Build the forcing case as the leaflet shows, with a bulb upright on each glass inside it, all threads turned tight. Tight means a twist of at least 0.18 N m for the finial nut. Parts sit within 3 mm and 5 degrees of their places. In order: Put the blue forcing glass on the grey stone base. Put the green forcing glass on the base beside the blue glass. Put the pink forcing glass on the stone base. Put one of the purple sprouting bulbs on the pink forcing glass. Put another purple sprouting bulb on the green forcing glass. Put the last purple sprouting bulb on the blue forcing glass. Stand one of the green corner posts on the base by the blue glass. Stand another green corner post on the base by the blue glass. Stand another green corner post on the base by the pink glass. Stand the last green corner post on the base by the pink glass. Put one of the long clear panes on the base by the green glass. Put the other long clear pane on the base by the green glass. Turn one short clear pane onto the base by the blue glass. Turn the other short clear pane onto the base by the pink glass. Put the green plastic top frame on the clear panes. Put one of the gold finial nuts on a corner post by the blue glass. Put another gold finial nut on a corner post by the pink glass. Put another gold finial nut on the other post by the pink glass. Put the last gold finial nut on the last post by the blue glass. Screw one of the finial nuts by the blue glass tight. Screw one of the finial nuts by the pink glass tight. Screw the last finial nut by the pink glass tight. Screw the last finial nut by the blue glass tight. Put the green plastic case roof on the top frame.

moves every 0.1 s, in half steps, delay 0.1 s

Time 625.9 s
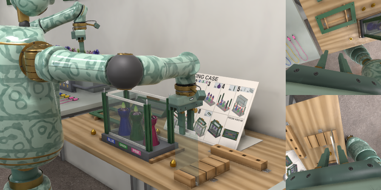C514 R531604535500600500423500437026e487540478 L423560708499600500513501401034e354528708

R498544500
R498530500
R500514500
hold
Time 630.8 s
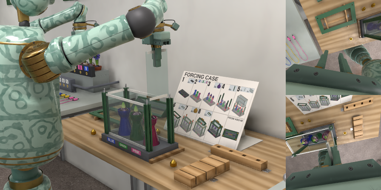C514 R511557595500600500563500422002e498512525 L423560708499600500513501401034e354528708

hold
R500500500
R502502498
R502506498502498500500
R500508498
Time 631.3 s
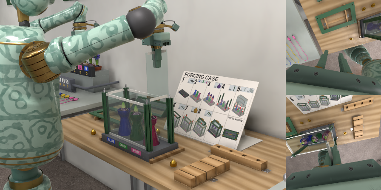C514 R511557595500600500563500422002e498512525 L423560708499600500513501401034e354528708

R498508498
R498510500
R498510500
hold
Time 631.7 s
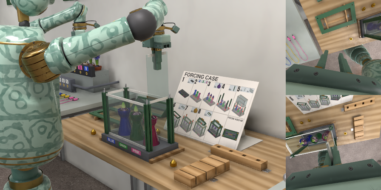C514 R511560595500600501563501423002e499514524 L423560708499600500513501401034e354528708

hold
hold
R500524500
R500552500
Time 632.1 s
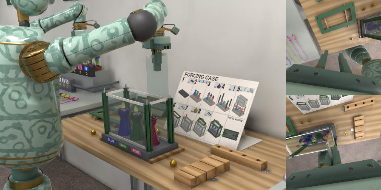C514 R511561595500600501564501423002e499514524 L423560708499600500513501401034e354528708

R500576498
R500592498
R498602498
R498604500
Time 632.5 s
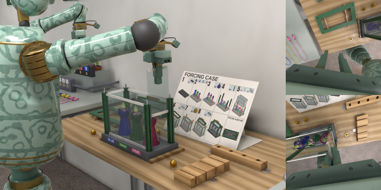C514 R512576595500600501563500423002e501523523 L423560708499600500513501401034e354528708

R500600500
R498592498
R498570498
R498550500
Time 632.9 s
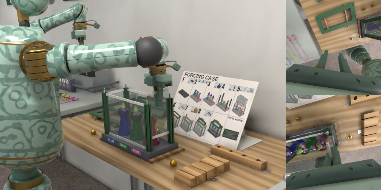C514 R512598595500600500563500423002e502535523 L423560708499600500513501401034e354528708

R498534500
R500522500
R500510500
hold
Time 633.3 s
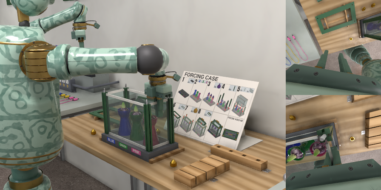C514 R512606595500600500563500423002e502540524 L423560708499600500513501401034e354528708

hold
R500500498500500500518 L504522502500510500500
R500496498 L510548505500522500500
R500474500 L519572511500532500500
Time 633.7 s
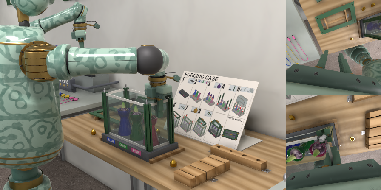C514 R512607595500600500563500423014e502540524 L424561708499600500510500401034e354529708

R500446500 L523590514500542500516
R500422500 L525600514500546498500
R500410496 L525604514500548498500
R500412476 L525606514502548498500
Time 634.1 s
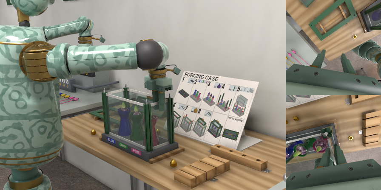C514 R512597595500600500563500423020e502535523 L428580711499600500482500402050e356535709

R502428454 L525606514502548498500
R508442427 L527606512502548498500
R511456407 L525606512502546498500
R510466393 L523608512500542500500
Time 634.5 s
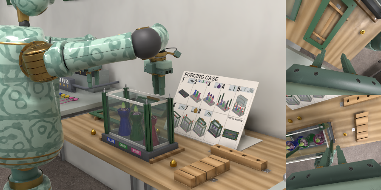C514 R513581586501600501563500423020e501526514 L434603714499600500449500414050e361543709

R509474391 L521608510500538500500
R509482391 L519604509502532498500
R509486391 L513594507502524498500
R509486389 L508574505502516498500e522526494
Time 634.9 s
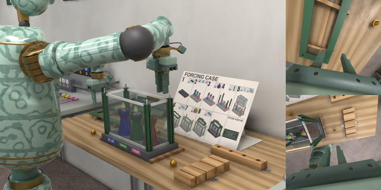C514 R515575563500600501563501423020e494524493 L438626716499600500427499432050e369552709

R509486389 L504550504
R512488393496500500500 L502524502
R510488399 L498510500500500500500
R506492423
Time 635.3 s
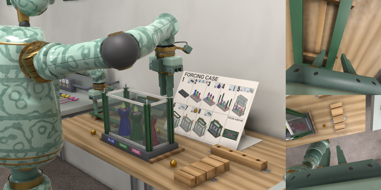C514 R517572540500600501564501423020e484527476 L440638717500600500422500438050e372557707

R504496448
R504498472
R501498490
hold
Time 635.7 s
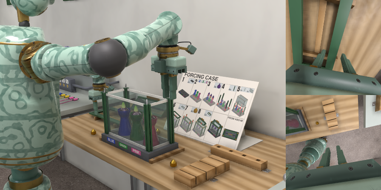C514 R518571528500600500563500423020e478529469 L439638717500600500422500438050e372557707

hold
L502514500
L504532500
L502536500
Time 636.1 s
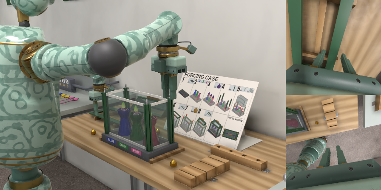C514 R518571528500600500563500423020e478529469 L440641717500600500422500438050e373557707

L500530500
L498518498
hold
L500498500
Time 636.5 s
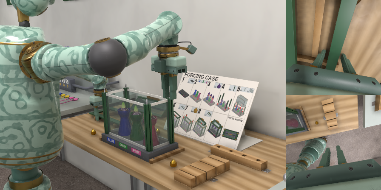C514 R518571528500600500563500423020e478529469 L440646716500600500422500438050e375561706

L500498502500502500460
L500498500500502500460
L500498500500500500465
hold
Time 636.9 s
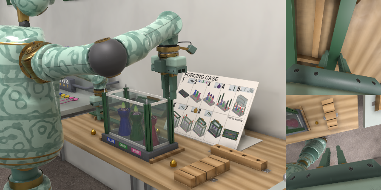C514 R518571528500600500563500423020e478529469 L440646717499600500421499438029e375561706

L500496500
L500484500
L500472500
L500468498
L498470498
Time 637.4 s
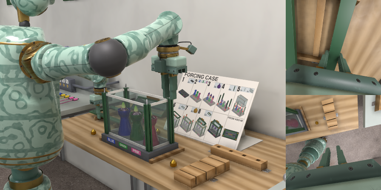C514 R518571528500600500563500423020e478529469 L440644717499600500421499438029e374559707

L500480500
hold
hold
hold
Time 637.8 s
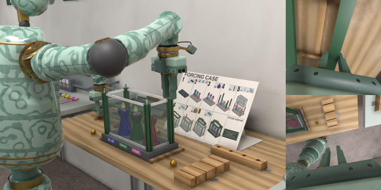C514 R518571528500600500563500423020e478529469 L440640717499600500422499438029e373558707

L500470500500500496500
L500440500
L498412500
L500394498
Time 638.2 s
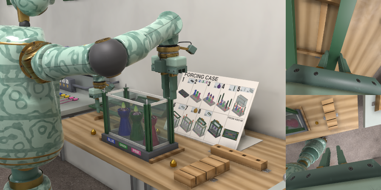C514 R518571528500600500563500423020e478529469 L440634717500600500422500438029e371555708

L500386498
L502382498
L504382494
L503384488
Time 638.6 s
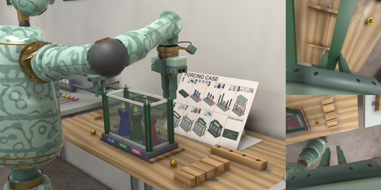C514 R518571528500600500563500423020e478529469 L440611717500600500422500438029e368547709

L508390471e506456502
L514396455e514454501
L523418432
L527446414
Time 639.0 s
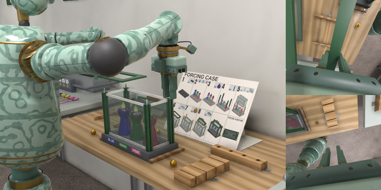C514 R518570528500600500563500423020e478529469 L442588711500600500422500438029e369538710

L532468399
L532484393
L534492391
L534492391
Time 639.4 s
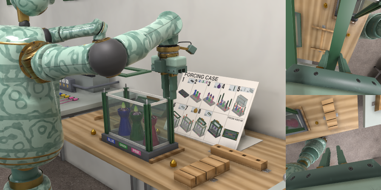C514 R518571528500600500563500423020e478529469 L448580691500600501422500437029e378533709

L533492389
L533492389
L534490391
L534490391
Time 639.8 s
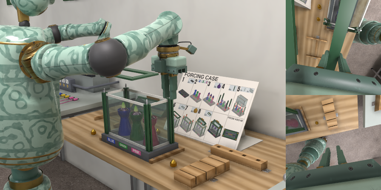C514 R518571528500600500563500423020e478529469 L455579668500600501422500437029e393530705

L532494391
L532498391
L534504391
L534512395
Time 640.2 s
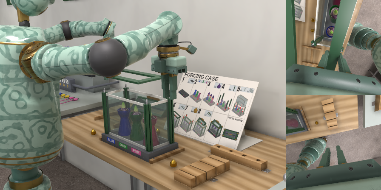C514 R518571528500600500563500423020e478529469 L462579644500600501422500438029e411525696

L527524414
L519534436
L511536465
L503530490
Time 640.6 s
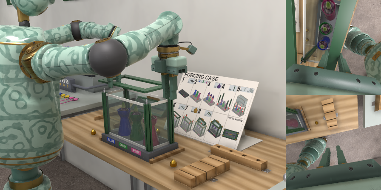C514 R518571528500600500563500423020e478529469 L468584625500600501422500438030e424526684

L500516500
hold
L500498500
hold
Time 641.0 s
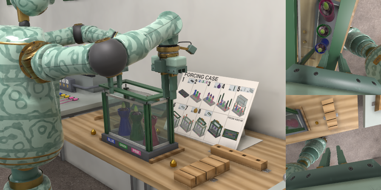C514 R518571528500600500563500423020e478529469 L468588624500600500422500438029e426530683

hold
L500496500498500494500
L500494500493498492500
L500498500
L498502500
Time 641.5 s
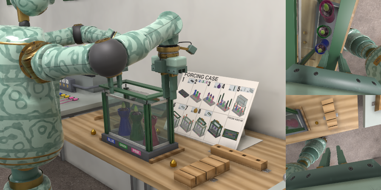C514 R518571528500600500563500423020e478529469 L468588624503600498422501437029e425530684

L500506498
L500508498e500516502
L498508500
L498508502
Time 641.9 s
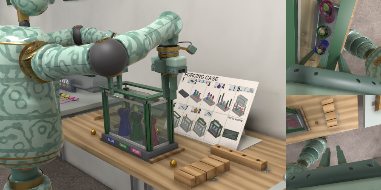C514 R518571528500600500563500423020e478529469 L468590623503600497422500437029e425532685

L500508500
L500510500
L500510500
L498508500
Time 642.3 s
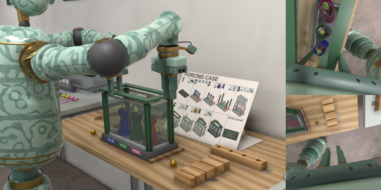C514 R518571528500600500563500423020e478529469 L468592624503600497422500437029e425535685

L498508500
L500508498
L500504498
L498502500500500498500
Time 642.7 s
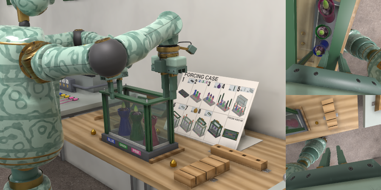C514 R518571528500600500563500423020e478529469 L468594624503600497422501437029e425536685

hold
L500498500
hold
hold
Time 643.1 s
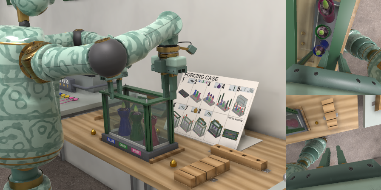C514 R518571528500600500563500423020e478529469 L468594624503600497422501437029e425536685

hold
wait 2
L500500500500500500517
hold
hold
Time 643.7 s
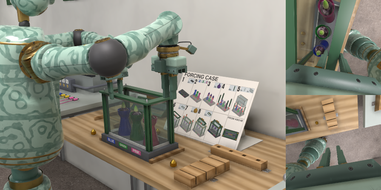C514 R518571528500600500563500423020e478529469 L468594624503600497422501437046e425536685

hold
L498492500
L498470500
L494452504
L485446515
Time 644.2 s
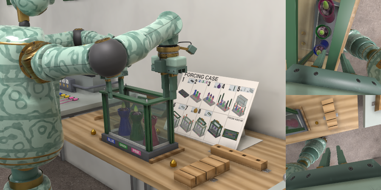C514 R518571528500600500563500423020e478529469 L468592624503600497422501437046e424534685

L472450532500500500496
L454462554502500502500
L439480569
L434494577
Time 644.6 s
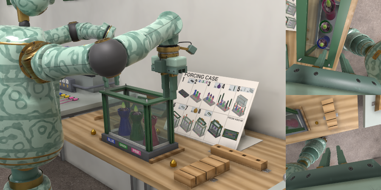C514 R518571528500600500563500423020e478529469 L463582631503600498422501437042e417527691

L432506580502500504500
L432518578
L438532573502502504500
L441552567
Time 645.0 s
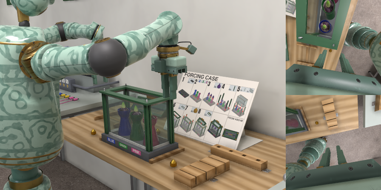C514 R518571528500600500563500423020e478529469 L449582647502600499422501437042e399528702

L448570558
L459582545502500502500
L469590537
L476596528
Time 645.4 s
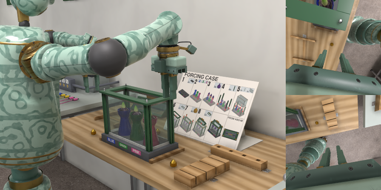C514 R518571528500600500563500423020e478529469 L438596660501600499422500438042e383538708

L480600522
L485600515
L491598511502500500500
L494596504
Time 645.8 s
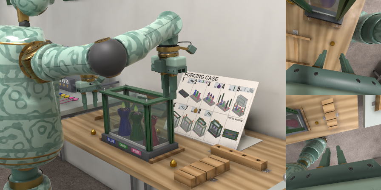C514 R518571528500600500563500423020e478529469 L434618665500600500421500438042e377549708

L496586502
L498562502
L500540500
L500518498
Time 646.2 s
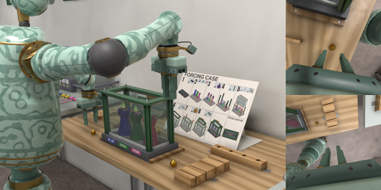C514 R518571528500600500563500423020e478529469 L433636665500600500421500438042e377558707

hold
hold
hold
L508510499
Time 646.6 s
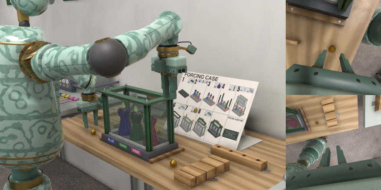C514 R518571528500600500563500423020e478529469 L433638665500600500421500438042e377560706

L514522499500498500500
L510532499
L504536500
L498532500
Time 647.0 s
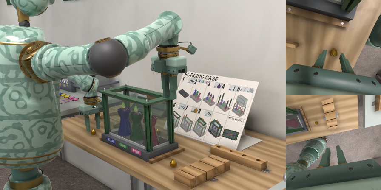C514 R518571528500600500563500423020e478529469 L435644665500600500422500437042e379562705

L498522500
L500512500
hold
hold
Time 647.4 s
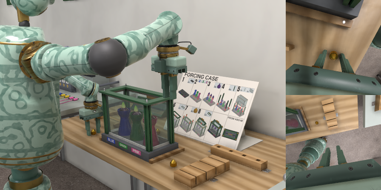C514 R518571528500600500563500423020e478529469 L435648665500600500422500438042e380565704

L498500500500500500478
hold
hold
L500498500
L500496500
